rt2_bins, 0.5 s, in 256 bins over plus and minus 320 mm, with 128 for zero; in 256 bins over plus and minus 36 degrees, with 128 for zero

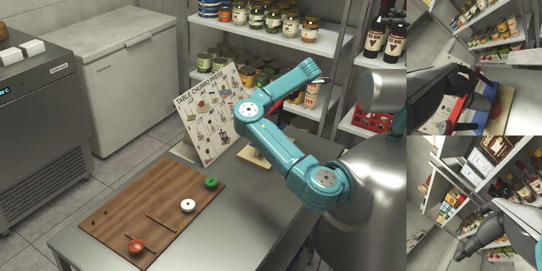R 499 -316 547, 86 50 3, 50 -86 -2, 96, tips 15 -12 123, 21 106 124, 4 106 125. L 561 14 232, 0 0 -100, -100 8 0, 0, tips 33 -78 95, 28 -103 124, 6 -41 64. Base. Camera -437 817 991, 74 -33 -59, -41 -91 0

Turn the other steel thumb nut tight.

0 128 128 128 128 128 128 0 128 128 128 128 128 128 128 128 128 132 131 128 128 128 128 255 128 128 128 128 128 128 128 128 128 128 128 128
